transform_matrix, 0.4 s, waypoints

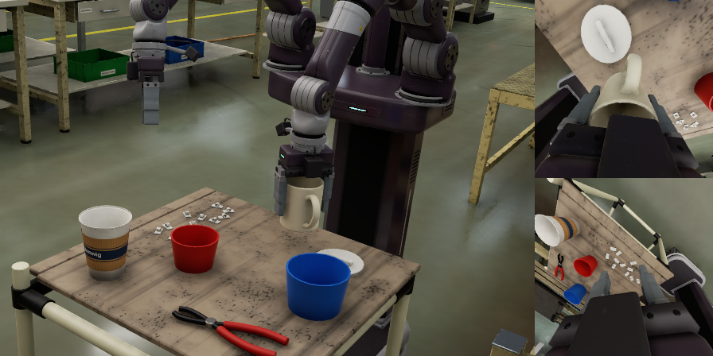R 573 -191 972, 20 22 -96, -64 -71 -29, 53. L 497 139 855, 0 0 -100, 81 -59 0, 81. Camera 1551 731 1407, -78 -50 -38, -56 82 8
right matrix: 0.741 -0.642 0.198 0.573 -0.672 -0.709 0.216 -0.191 0.002 -0.293 -0.956 0.972; gripper: 0.053
left matrix: 0.593 0.805 -0.003 0.497 0.805 -0.593 0.002 0.139 -0.001 -0.004 -1.000 0.855; gripper: 0.081

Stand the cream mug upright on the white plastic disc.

right matrix: 0.741 -0.642 0.199 0.573 -0.672 -0.709 0.216 -0.191 0.002 -0.293 -0.956 0.972
left matrix: 0.386 0.922 -0.004 0.501 0.922 -0.386 0.007 0.218 0.005 -0.006 -1.000 0.853; gripper: 0.071
